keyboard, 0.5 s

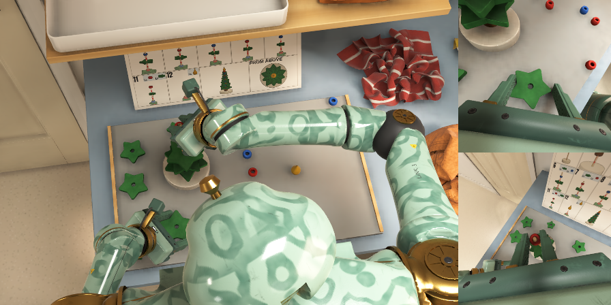R -94 1087 532, -50 76 41, 64 0 77, 20. L -109 1305 383, 50 76 41, 64 0 -77, 69. Base. Camera 1333, 0 92 40, 100 0 0

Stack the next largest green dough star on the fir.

R> a1 f82 w1 x1 L> x3
